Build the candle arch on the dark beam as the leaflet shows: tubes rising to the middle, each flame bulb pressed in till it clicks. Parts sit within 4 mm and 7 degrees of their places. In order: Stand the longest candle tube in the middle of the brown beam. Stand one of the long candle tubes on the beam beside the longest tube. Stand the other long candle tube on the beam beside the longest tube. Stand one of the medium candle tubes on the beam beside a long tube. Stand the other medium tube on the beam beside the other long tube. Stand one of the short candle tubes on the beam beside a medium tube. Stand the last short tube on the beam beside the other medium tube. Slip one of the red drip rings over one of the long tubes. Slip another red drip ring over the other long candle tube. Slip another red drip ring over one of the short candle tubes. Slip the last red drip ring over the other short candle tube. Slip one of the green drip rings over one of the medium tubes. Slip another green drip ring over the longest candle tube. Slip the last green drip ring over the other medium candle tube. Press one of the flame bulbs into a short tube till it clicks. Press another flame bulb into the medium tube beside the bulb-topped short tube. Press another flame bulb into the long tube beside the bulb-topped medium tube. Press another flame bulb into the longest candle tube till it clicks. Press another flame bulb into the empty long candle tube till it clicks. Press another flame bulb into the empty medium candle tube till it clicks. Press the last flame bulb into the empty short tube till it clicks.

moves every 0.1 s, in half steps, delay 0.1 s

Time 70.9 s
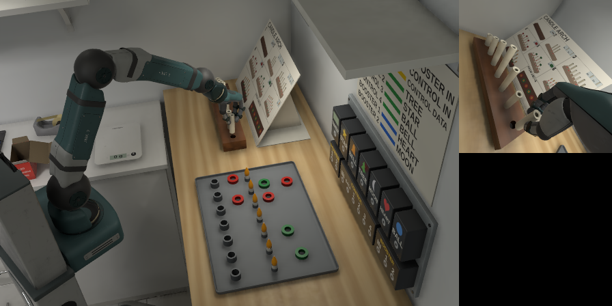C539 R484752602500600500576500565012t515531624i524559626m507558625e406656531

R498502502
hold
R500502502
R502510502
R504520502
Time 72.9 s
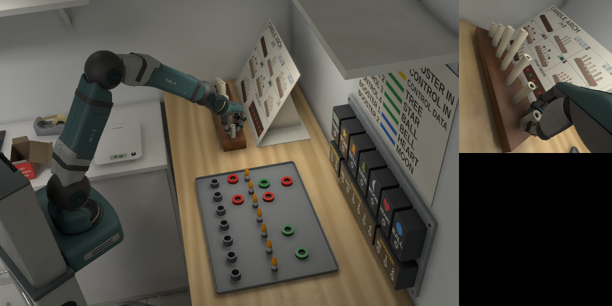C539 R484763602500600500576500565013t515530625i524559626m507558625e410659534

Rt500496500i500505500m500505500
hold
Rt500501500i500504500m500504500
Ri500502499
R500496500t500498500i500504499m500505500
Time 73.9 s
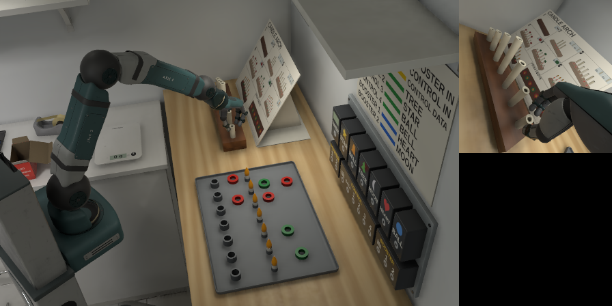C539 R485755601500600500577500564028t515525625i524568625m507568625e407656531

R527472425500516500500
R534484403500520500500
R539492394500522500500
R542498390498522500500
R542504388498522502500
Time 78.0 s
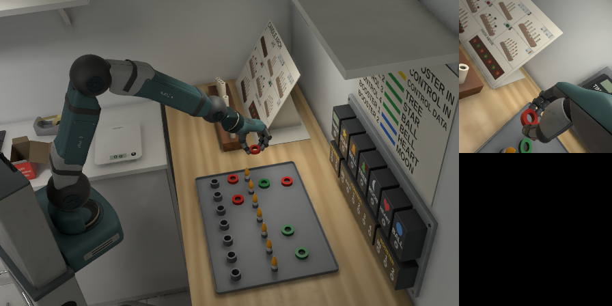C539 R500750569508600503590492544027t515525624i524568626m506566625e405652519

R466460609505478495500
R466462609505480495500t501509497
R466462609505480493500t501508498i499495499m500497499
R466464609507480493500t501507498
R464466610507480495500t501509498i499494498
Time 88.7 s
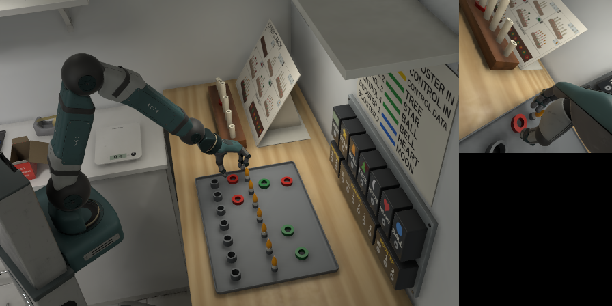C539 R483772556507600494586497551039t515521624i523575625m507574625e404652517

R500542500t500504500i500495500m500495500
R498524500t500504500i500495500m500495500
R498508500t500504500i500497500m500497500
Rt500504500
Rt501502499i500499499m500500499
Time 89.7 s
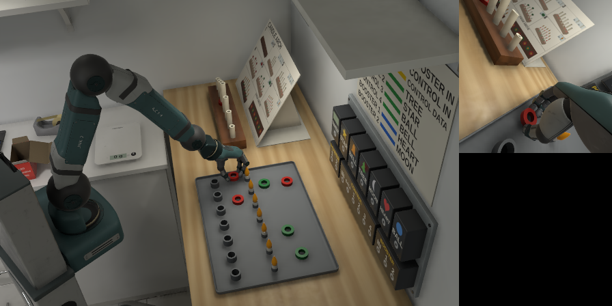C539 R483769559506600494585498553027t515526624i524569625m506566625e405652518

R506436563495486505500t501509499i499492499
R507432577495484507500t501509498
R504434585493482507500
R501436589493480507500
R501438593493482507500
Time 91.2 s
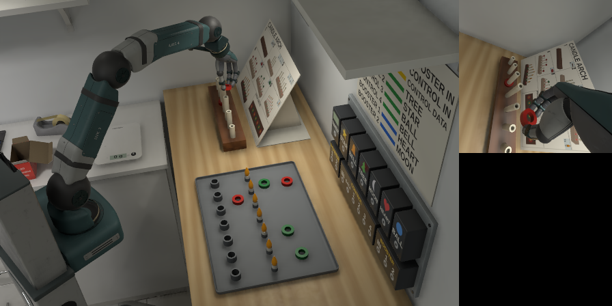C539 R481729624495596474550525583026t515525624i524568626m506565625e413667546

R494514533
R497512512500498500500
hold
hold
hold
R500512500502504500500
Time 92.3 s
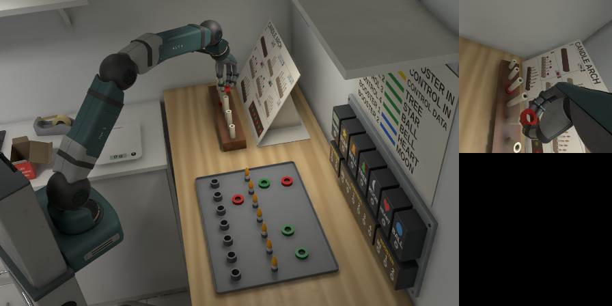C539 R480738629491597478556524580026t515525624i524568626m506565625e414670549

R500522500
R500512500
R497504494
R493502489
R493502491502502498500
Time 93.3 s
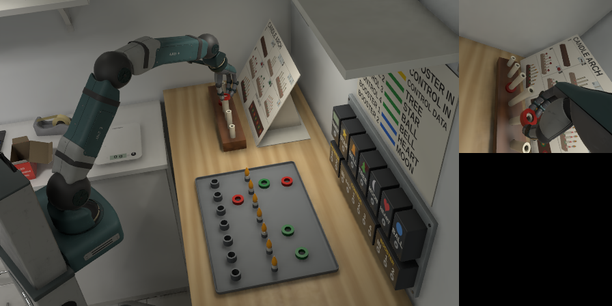C539 R480744627495599485559515579026t515525624i524568626m506565625e411666546

hold
hold
R500502500502500498500
R500504500504500497500
R500504498504500497500
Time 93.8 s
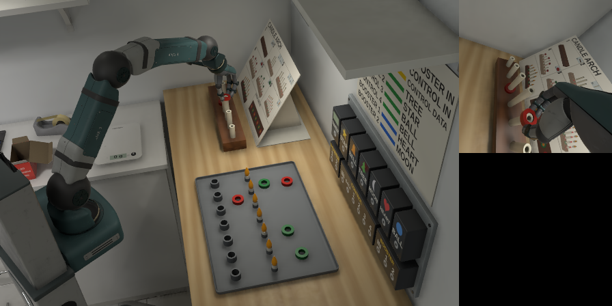C539 R480745627496599487560513579026t515525624i523568626m506565625e411665545

R500504498507502495500
R500506500507502495500
R498506500507500495500
R498508500504500497500
R500514498504502497500
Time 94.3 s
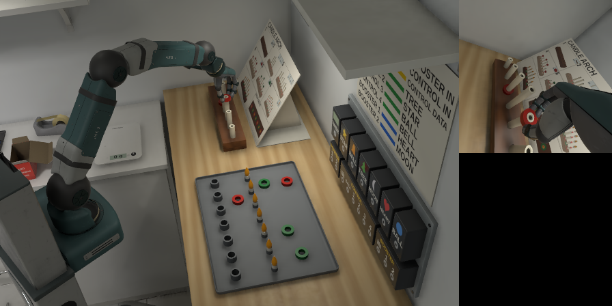C539 R480745627501600492561506579026t515525624i523568626m506565625e409663543

R500536500
R500558500502500498500
R500568500
R500568500
R500562500
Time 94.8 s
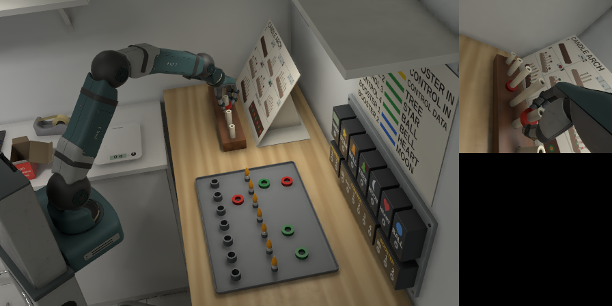C539 R480758627502600495561503579026t515525624i523568626m506565625e412666546

R500550500t500507499i499494499m501498500
R500528498t500502500i500498500m500499500
Rt500499500i500501500m500501500
Rt500497500i500503500m499503500
Rt500496500i500505500m500505500
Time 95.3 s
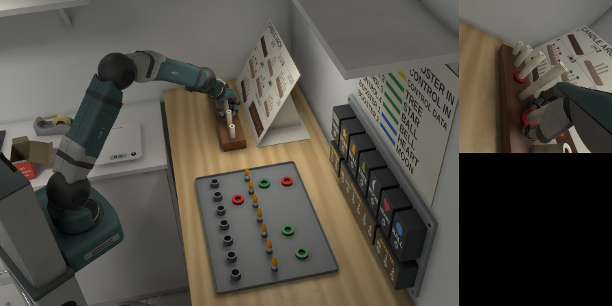C539 R480766627502600495561503579029t515524625i523569626m506566625e413668548

hold
Rm500504500
Rm500503500
Rm500503500
hold
R500498500t500498500i500502500m500503501
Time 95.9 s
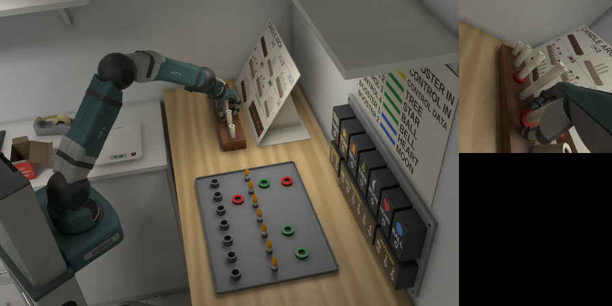C539 R480766627502600495561503579038t515520625i523574626m506573625e413668548

R500480500
R500456500m500502500
R500426500
R500406500
R500412500
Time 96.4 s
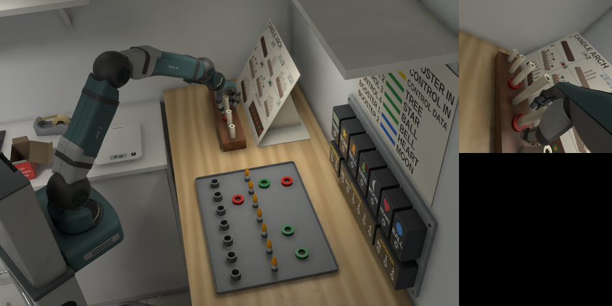C539 R480752628502600495561503579042t515518625i523576626m506575625e410664544

R503430494t500498500i500502500m500502500
R515452478500504500500
R526470455500508500500
R539486428500510498500
R551496412499512496500
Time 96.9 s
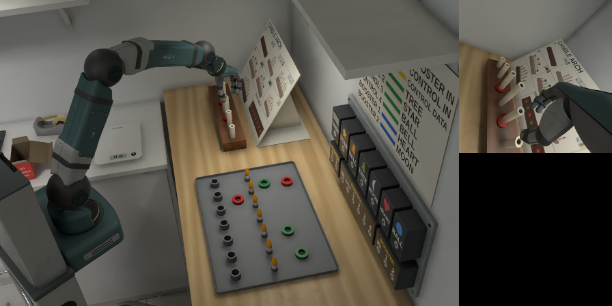C539 R486741616503600495566502575046t515517625i523577626m506577625e408660538

R556506402499514494500
R559512400499514494500
R559516400499514494500
R559518400499514494500
R557522400499514494500
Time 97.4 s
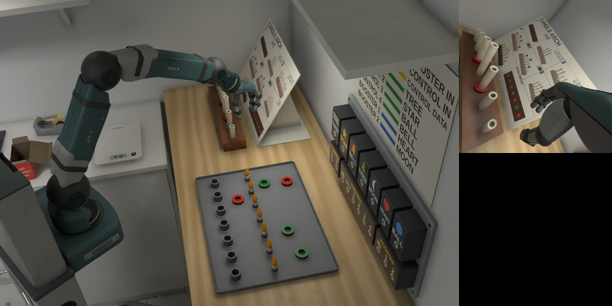C539 R499743594507600494574499567046t515517625i523577626m506577625e410657529

R557524398497516496500
R557526400497516496500
R559528400497514494500
R556530402497514494500
R556532402497514494500
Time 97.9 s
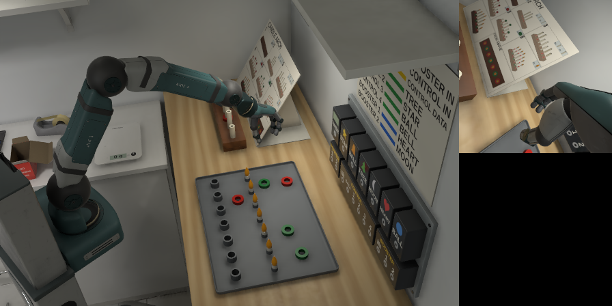C539 R514751569511599490582496557046t515517625i523577626m506577625e415658522

R554536404497514496500
R549540411499514496500
R536540436499510496500
R521534460498506498500
R510520481
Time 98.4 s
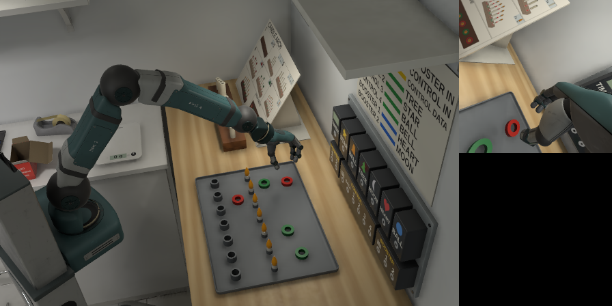C539 R525761550513598487588495548046t515517625i523577626m506577625e423662519

hold
hold
hold
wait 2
R502516500
R504534502t501502500i500498500
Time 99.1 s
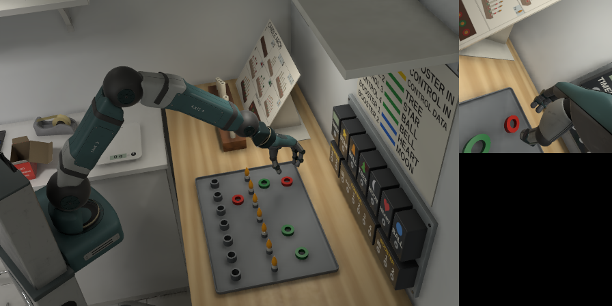C539 R525762550513598487588495548046t515517625i523577626m506577625e424663519

R502550502t501501500m500498500
R500556502t500506500i500494500m500494500
R498552500i500494500m500489500
R500542500t500505500i500493500m500495500
R500524500t500505500i500494500m500495500
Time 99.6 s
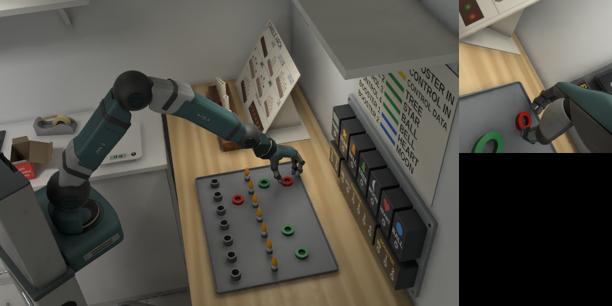C539 R525775550513598487588495548032t515522625i523570626m506569625e430668520

Rt500502499i500497499m500499499
R500506500t501506499i500497499m500497499
Rt501510498i500495499m500496499
R500502500t501511498i500495499m500496499
R500486500t501511498i499495499m500496499
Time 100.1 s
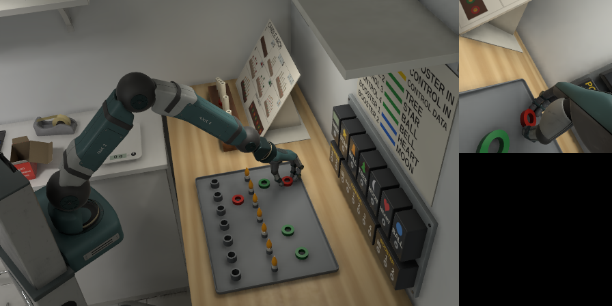C539 R525775550513598487588495548027t515524624i524567626m506565624e430668520

R500464504t502511498i499494498
R494432513500498500500
R490412529500494498500
R482412550500490498500
R475422567502488498500
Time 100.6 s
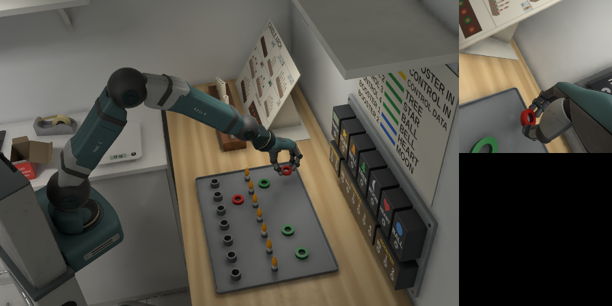C539 R524761554514598488586494550026t515525624i524568625m506565624e422662520

R472434583502486496500
R469446591503484494500
R464458596505482495500
R463464600504482497500
R461470602504482497500
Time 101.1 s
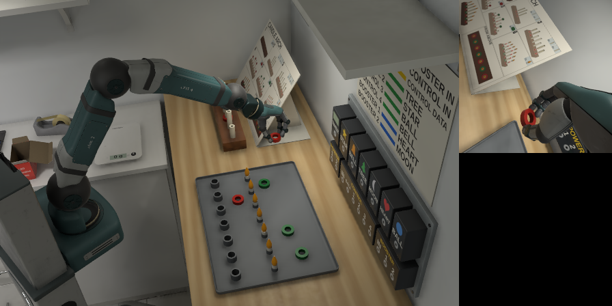C539 R515745579520598493577489563026t515525624i524568625m506565624e414658525

R461474604505482495500
R461480604507482495500
R459482604507484495500
R459484604507484495500
R457486603507482495500
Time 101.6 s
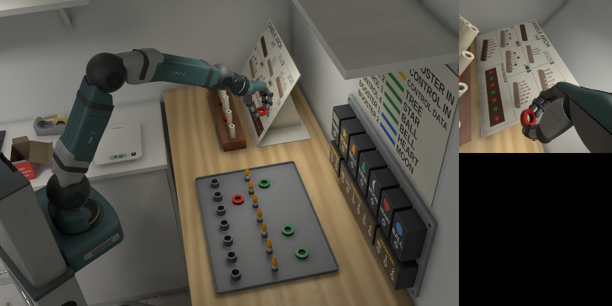C539 R506739605525597501566483573026t515525624i524568625m506565624e411659532

R457490605506482497500
R457492605506484497500
R457494603506484497500
R455494603507484495500
R453498603507484495500
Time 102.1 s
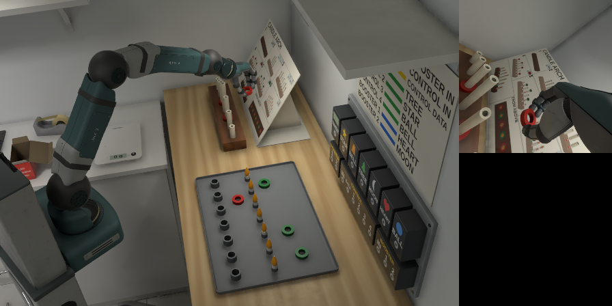C539 R495737632528596509553477581026t515525624i524568625m506565624e411663542

R453500603508486497500
R451502601508486497500
R449502601506486497500
R447506600506486497500
R447510598506486497500
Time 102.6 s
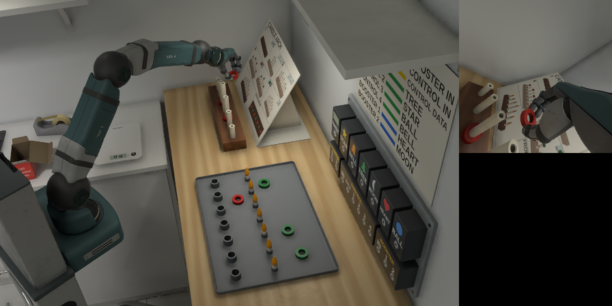C539 R484737656528594518543471586026t515525624i524568625m506565624e410671554

R444516592506486497500
R445518582506488497500
R456522559504490499500
R471524537
R486516516502498500500
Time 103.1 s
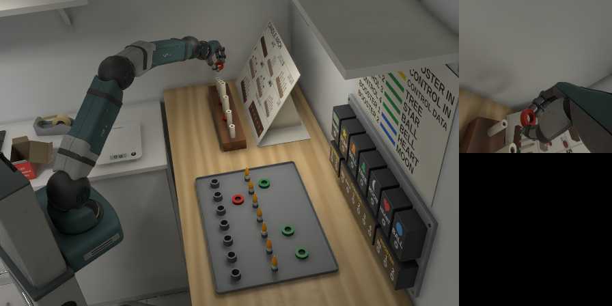C539 R472743677528593524533467589026t515525624i524568625m506565624e409680563

hold
hold
R498500500
R498502500
R498512498500498498500
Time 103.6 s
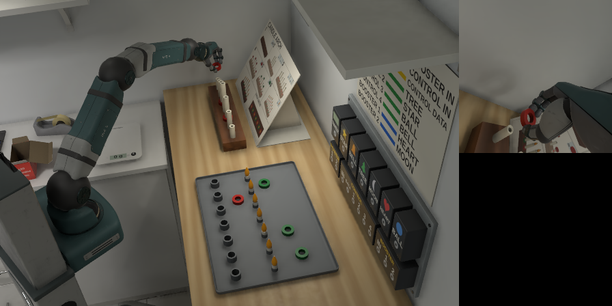C539 R471744678528593525532466589026t515525624i524568625m506565624e408680564

R500524496
R500536496499498496500
R499540496499498496500
R499536496498498498500
R500528498
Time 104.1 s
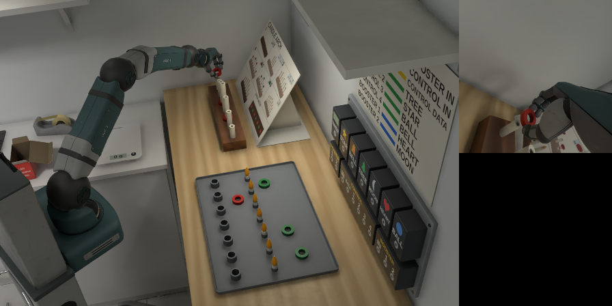C539 R470752677530592525530466589026t515525624i524568625m506565624e409682565

R500518500
R500512500
R501506504
R503502508
R503504508496498500500
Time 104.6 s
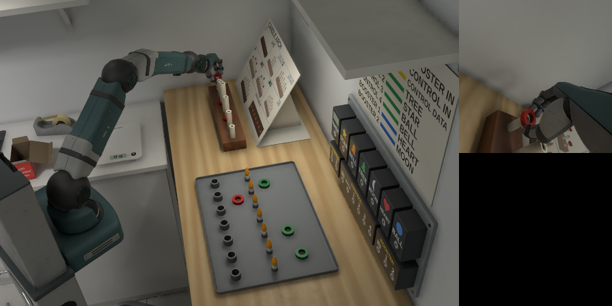C539 R471755678530592525530467589026t515525624i524568625m506565624e410684566

R501504504492498501500
R502506502490498503500t501510498m500496499
R500508502489498505500
hold
hold
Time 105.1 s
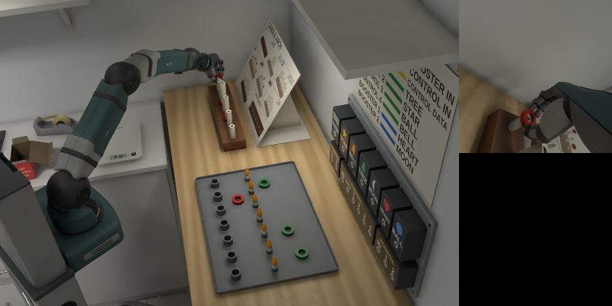C539 R471757679527595518529474592026t515525624i524568625m506564624e410687568

R500500498498500500500
hold
R502500500500500500500
hold
hold
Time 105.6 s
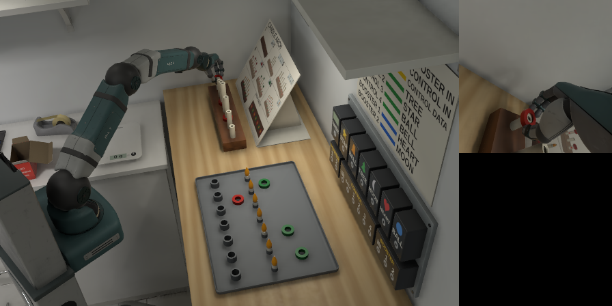C539 R471757678527595517529475592026t515525624i524568625m506564624e411687568

R500500500498500500500
R500500500494498501500
R500502502494498503500
R500502502494498503500
R500500502494498501500
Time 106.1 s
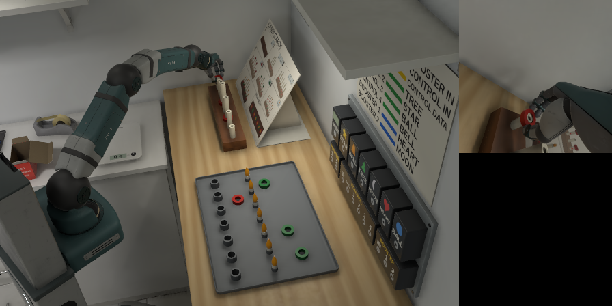C539 R471757679526596513528480594026t515525624i524568625m506564624e411689569

R500500500492498501500
R502502500492498503500
R502502500492498503500
R502502502494498501500
R500502502494498501500
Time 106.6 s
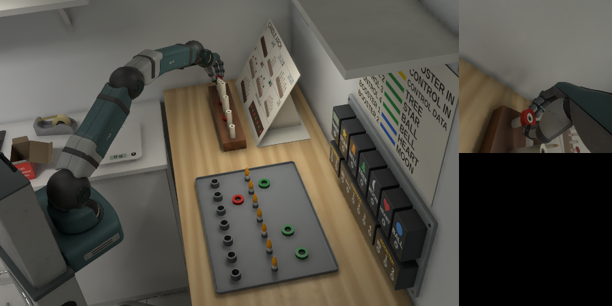C539 R471758679524597507527486595026t515525624i524568625m506564624e412692571

R500502502494498503500
R500502500492498503500
R500504500492498501500
R502504500494498501500
R502504502494498503500
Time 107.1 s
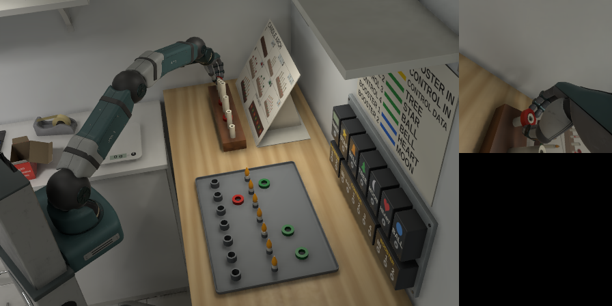C539 R471758679522597501525493597026t515525624i524568625m506564624e413697573

R502506502492498503500
R502512502492498503500
R500522502492498503500
R500532500
R500540500t501508498i499496499
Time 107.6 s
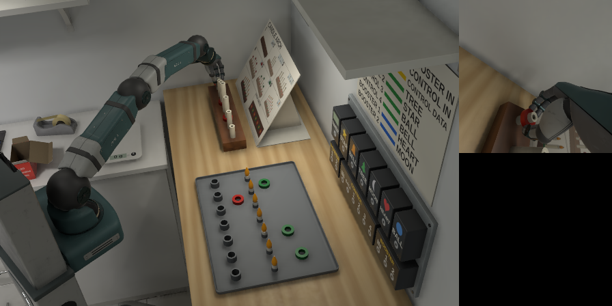C539 R471762679520598495524500597026t515525624i524568625m506564624e414705575

R502528500t500503500i500498500m500499500
Rt500499500i500501500m500501500
Rt500497500i500503500m500503500
Rt500496500i500505500m500505500
hold
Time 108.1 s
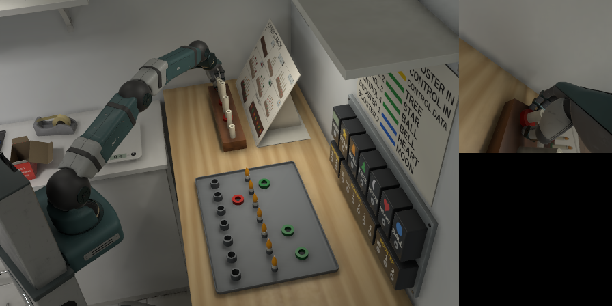C539 R471766679520598495524500597032t515522624i524571625m506567625e414706576

Ri500502500m500505500
hold
R500496498t501498500i500503500m500505501
R500480498
R500462500m500503500
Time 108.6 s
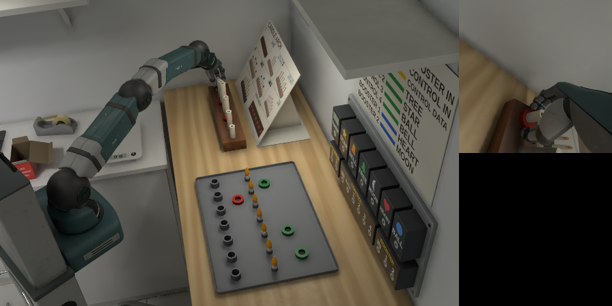C539 R471765679520598495524500597041t515519625i524575625m506574625e414706575

R498452500t500499500
R495452495t500498500i500502500m500502500
R479460475t500498500
R464470453
R455476424502504502500
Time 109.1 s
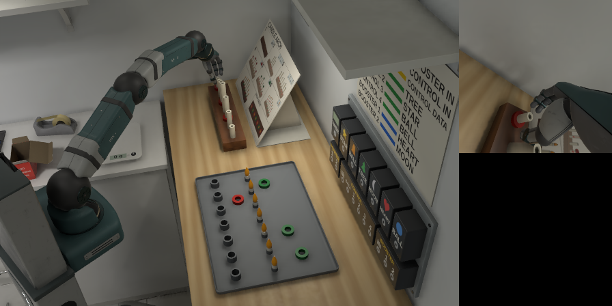C539 R466753672520598496524499597045t515517625i524577625m506577625e411691570

R458482404501508504500
R467488391501512506500
R478492388501514506500
R488496388501516506500
R496498387501518508500
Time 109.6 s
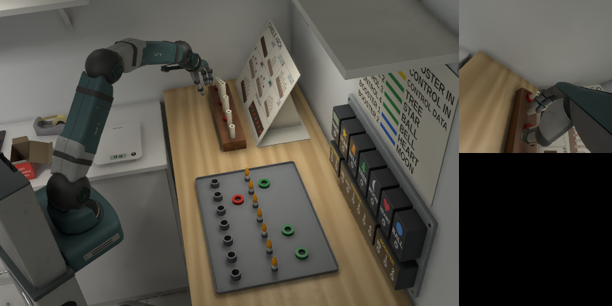C539 R459750644516599497535497594045t515517625i524577625m506577625e403665550

R504500386501522508500
R510502384501524508500
R516502385501524506500
R520502386503526506500
R524504386503528506500
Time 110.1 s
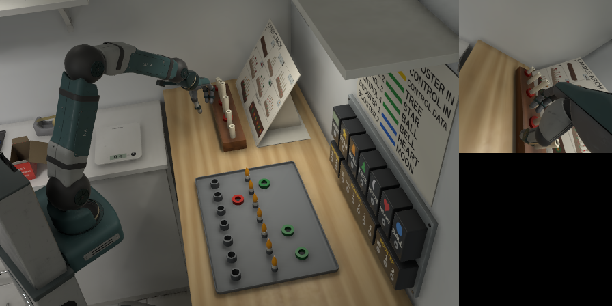C539 R461750615509600499555496584045t515517625i524577625m506577625e397653533

R528504385503528506500
R532504385503530506500
R534506385503532506500
R536508386503532506500
R538508386503534506500
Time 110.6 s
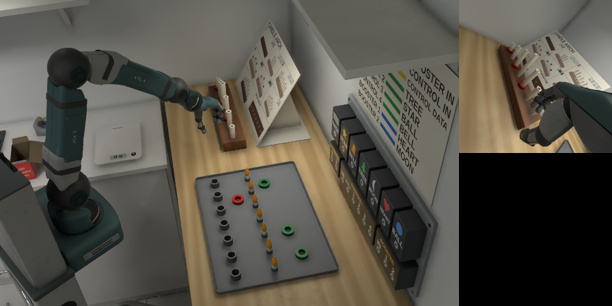C539 R467752589505600501574496567045t515517625i524577625m506577625e392648519

R540508386503536506500
R541508384503536504500
R543510384504536502500
R543510384504536502500
R545512385504538502500
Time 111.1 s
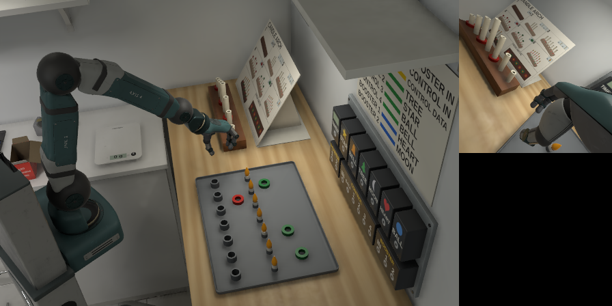C539 R476754561502600505591496541045t515517625i524577625m506577625e390647512

R544516387504538502500
R542520388504536502500
R539524394504532502500
R528526417502524500500
R517526446500514500500
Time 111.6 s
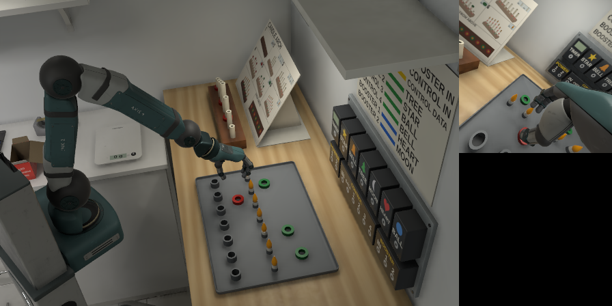C539 R485759536502600509599497513045t515517625i524577625m506577625e394647509

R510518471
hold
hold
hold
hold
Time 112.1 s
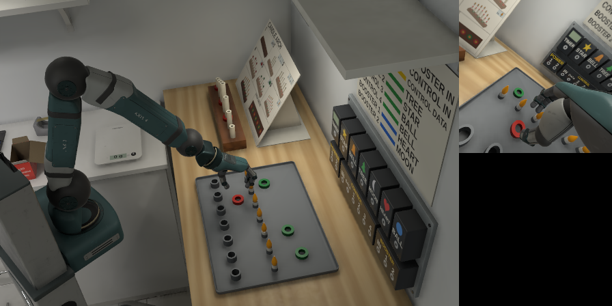C539 R486761533502600509599497510045t515517625i524577625m506577625e396648509

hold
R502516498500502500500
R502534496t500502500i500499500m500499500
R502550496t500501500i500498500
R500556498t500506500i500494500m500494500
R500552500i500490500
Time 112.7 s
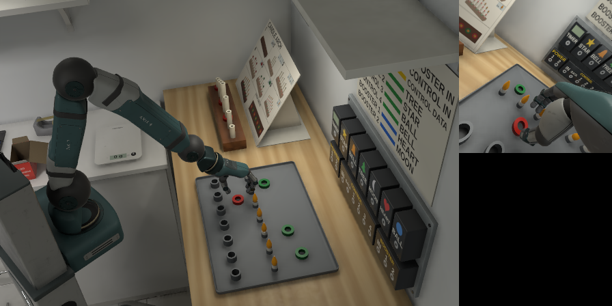C539 R487769532502600509600497509043t515518625i524576625m506576625e403650510

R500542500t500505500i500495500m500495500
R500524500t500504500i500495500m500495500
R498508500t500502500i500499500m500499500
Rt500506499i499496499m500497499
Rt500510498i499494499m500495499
